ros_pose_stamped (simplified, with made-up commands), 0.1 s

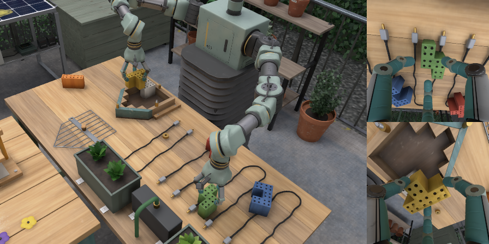R 436 -181 139, 0 0 -100, 43 -90 0, 72, tips 0 -46 147, 37 19 147, -39 21 147. L 611 485 105, 0 0 -100, 59 -81 0, 59, tips 0 38 147, 32 -18 147, -32 -18 147. Base. Camera 1223 887 1053, -55 -51 -67, -73 68 8
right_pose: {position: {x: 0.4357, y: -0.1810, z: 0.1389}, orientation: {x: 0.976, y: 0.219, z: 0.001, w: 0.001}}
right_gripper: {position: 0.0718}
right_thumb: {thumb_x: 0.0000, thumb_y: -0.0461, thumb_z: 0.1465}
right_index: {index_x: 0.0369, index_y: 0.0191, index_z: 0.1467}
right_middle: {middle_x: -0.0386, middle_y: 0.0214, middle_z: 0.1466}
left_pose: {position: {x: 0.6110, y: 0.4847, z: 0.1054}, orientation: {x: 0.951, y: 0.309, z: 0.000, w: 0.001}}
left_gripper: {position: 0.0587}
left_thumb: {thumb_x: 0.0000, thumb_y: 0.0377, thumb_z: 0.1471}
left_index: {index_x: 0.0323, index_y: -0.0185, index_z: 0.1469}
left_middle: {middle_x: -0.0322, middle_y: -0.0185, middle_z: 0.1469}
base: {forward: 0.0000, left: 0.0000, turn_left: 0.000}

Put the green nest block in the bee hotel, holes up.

right_pose: {position: {x: 0.4370, y: -0.1819, z: 0.1378}, orientation: {x: 0.974, y: 0.227, z: 0.001, w: 0.002}}
right_gripper: {position: 0.0569}
right_thumb: {thumb_x: 0.0000, thumb_y: -0.0368, thumb_z: 0.1447}
right_index: {index_x: 0.0333, index_y: 0.0158, index_z: 0.1462}
right_middle: {middle_x: -0.0299, middle_y: 0.0126, middle_z: 0.1446}
left_pose: {position: {x: 0.6111, y: 0.4848, z: 0.0987}, orientation: {x: 0.951, y: 0.309, z: 0.000, w: 0.001}}
left_gripper: {position: 0.0592}
left_thumb: {thumb_x: 0.0000, thumb_y: 0.0375, thumb_z: 0.1471}
left_index: {index_x: 0.0327, index_y: -0.0186, index_z: 0.1470}
left_middle: {middle_x: -0.0326, middle_y: -0.0186, middle_z: 0.1470}
